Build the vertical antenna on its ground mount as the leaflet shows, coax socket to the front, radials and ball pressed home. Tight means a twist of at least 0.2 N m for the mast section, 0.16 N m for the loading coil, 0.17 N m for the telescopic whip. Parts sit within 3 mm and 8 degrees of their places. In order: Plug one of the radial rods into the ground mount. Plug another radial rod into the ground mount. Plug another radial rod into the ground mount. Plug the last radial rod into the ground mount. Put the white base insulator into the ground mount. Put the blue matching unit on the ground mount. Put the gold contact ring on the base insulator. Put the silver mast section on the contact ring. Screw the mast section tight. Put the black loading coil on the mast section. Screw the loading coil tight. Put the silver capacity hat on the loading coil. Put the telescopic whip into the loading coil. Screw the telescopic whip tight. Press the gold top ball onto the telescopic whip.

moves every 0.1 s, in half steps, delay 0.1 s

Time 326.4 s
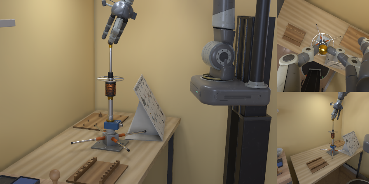C513 R472537678464593494489502599019t500478675i530596676m500521677r470594676e593453667

hold
R501502502501500497500
hold
hold
hold
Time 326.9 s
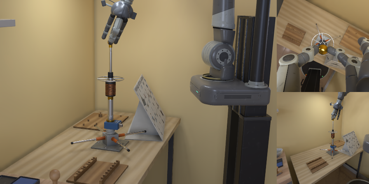C513 R472537679465593495489501599019t500478675i530596676m500521677r470594676e592453667

R500500500
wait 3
R501502502t500518493m500473488
R501504502498502501500t500503499m500495499
Rt500499500m500501500
Rt500498500m500502500
